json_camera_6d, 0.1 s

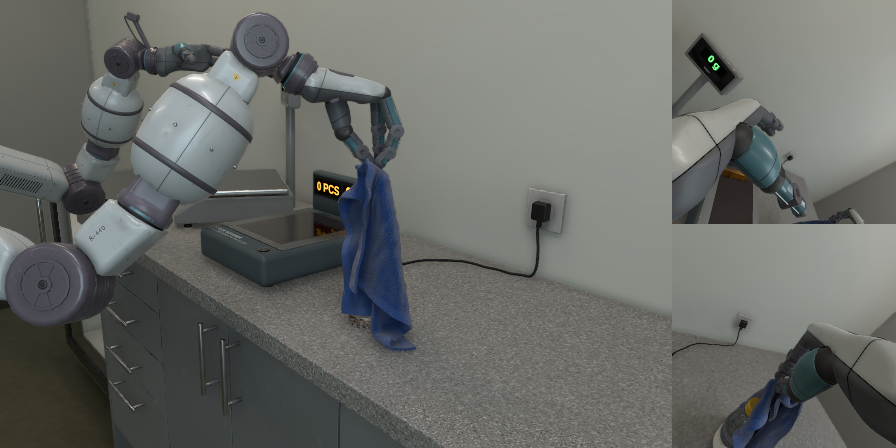R 65 -108 927, 33 90 30, 94 -35 2, 0, tips 23 47 154, 30 65 156, 6 61 152. L -275 -381 1328, 70 30 -65, -71 18 -68, 119, tips 21 13 152, 30 -130 154, 6 -130 154. Camera 446, 2 -96 -27
{"right": {"position": [0.065, -0.108, 0.927], "rotation": [-0.123, -0.274, 0.954, 0.937, -0.348, 0.021], "gripper": 0.000, "thumb": [0.023, 0.047, 0.154], "index": [0.030, 0.065, 0.156], "middle": [0.006, 0.061, 0.152]}, "left": {"position": [-0.275, -0.381, 1.328], "rotation": [0.088, -0.935, -0.342, -0.708, 0.183, -0.682], "gripper": 0.119, "thumb": [0.021, 0.013, 0.152], "index": [0.030, -0.130, 0.154], "middle": [0.006, -0.130, 0.154]}}

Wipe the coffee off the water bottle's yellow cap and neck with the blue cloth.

{"right": {"position": [0.058, -0.110, 0.945], "rotation": [-0.123, -0.274, 0.954, 0.938, -0.345, 0.022], "gripper": 0.000, "thumb": [0.026, 0.081, 0.138], "index": [0.028, 0.039, 0.143], "middle": [0.006, 0.057, 0.149]}, "left": {"position": [-0.275, -0.381, 1.328], "rotation": [0.088, -0.935, -0.342, -0.708, 0.183, -0.682], "gripper": 0.119, "thumb": [0.021, 0.013, 0.152], "index": [0.030, -0.130, 0.154], "middle": [0.006, -0.130, 0.154]}}
